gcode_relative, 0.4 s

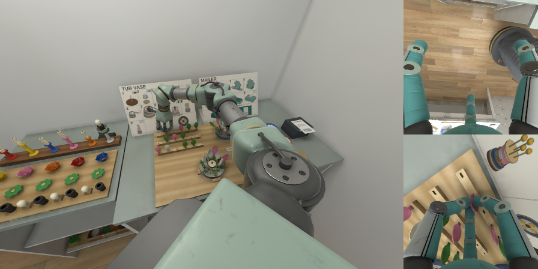R 620 -384 68, 13 8 -99, -11 -99 -10, 3, tips 0 -8 146, 9 6 146, -8 3 145. L 554 333 340, 0 0 -100, 0 -100 0, 142, tips 0 82 147, 71 -41 147, -71 -41 147. Base. Head -51 45. Camera 79 -64 612, 45 -55 -70, -77 -63 0

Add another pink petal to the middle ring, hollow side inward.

T1 G91 G1 X-13.5 Y1.0 Z47.1 A0.4 B3.2 C-9.2 S0.0
T1 M100 (thumb) 0.0 -1.0 0.1
T1 M100 (middle) 0.1 1.6 0.2
